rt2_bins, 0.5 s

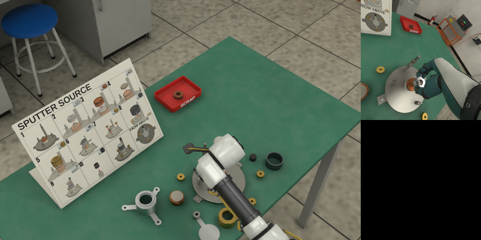R 539 -442 97, 0 0 -100, 65 -76 0, 25, tips 14 25 124, 24 63 125, 5 68 125, -10 43 56, -22 42 51. Base. Camera 35 178 1166, 50 -45 -74, -68 -73 -1

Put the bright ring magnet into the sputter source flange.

0 129 128 121 126 128 126 228 128 128 128 128 128 128 128 128 128 128 128 128 128 128 128 128 128 128
